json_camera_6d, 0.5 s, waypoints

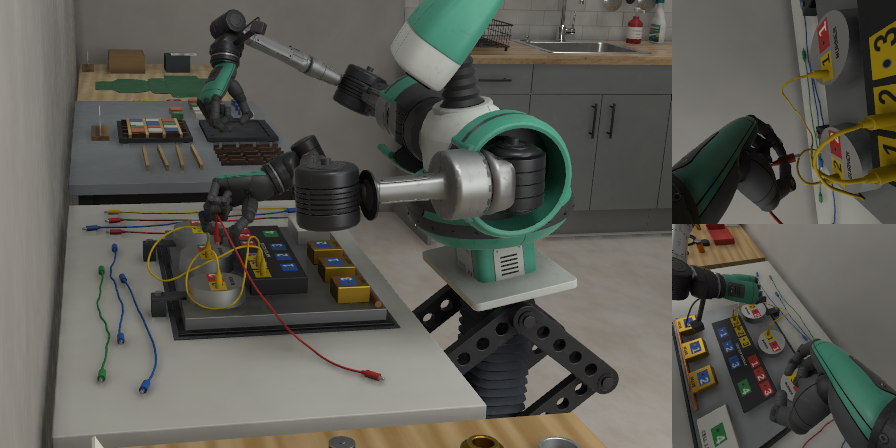R -197 -188 2043, 39 89 22, -60 43 -68, 11, tips 17 28 107, 17 66 108, 6 43 74, -10 40 66, -21 39 60. L -213 20 1769, -40 77 -49, 89 21 -41, 1, tips 18 -34 106, 19 -56 108, 6 -44 64, -10 -43 57, -22 -41 52. Base. Camera 680, 4 -96 -29
{"right": {"position": [-0.197, -0.188, 2.043], "rotation": [0.701, -0.135, -0.700, -0.596, 0.429, -0.679], "gripper": 0.011, "thumb": [0.017, 0.028, 0.107], "index": [0.017, 0.066, 0.108], "middle": [0.006, 0.043, 0.074], "ring": [-0.010, 0.040, 0.066], "little": [-0.021, 0.039, 0.060]}, "left": {"position": [-0.213, 0.020, 1.769], "rotation": [0.216, 0.598, 0.772, 0.889, 0.207, -0.409], "gripper": 0.001, "thumb": [0.018, -0.034, 0.106], "index": [0.019, -0.056, 0.108], "middle": [0.006, -0.044, 0.064], "ring": [-0.010, -0.043, 0.057], "little": [-0.022, -0.041, 0.052]}, "base": [0.000, 0.000, 0.000]}

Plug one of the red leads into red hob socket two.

{"right": {"position": [-0.196, -0.188, 2.041], "rotation": [0.701, -0.135, -0.700, -0.596, 0.429, -0.679], "gripper": 0.011, "thumb": [0.017, 0.028, 0.107], "index": [0.017, 0.066, 0.108], "middle": [0.006, 0.044, 0.074], "ring": [-0.010, 0.040, 0.066], "little": [-0.021, 0.039, 0.059]}, "left": {"position": [-0.215, 0.041, 1.773], "rotation": [0.214, 0.600, 0.771, 0.889, 0.208, -0.408], "gripper": 0.000, "thumb": [0.019, -0.038, 0.105], "index": [0.020, -0.051, 0.106], "middle": [0.006, -0.044, 0.064], "ring": [-0.010, -0.043, 0.057], "little": [-0.022, -0.041, 0.052]}, "base": [0.000, 0.000, 0.000]}
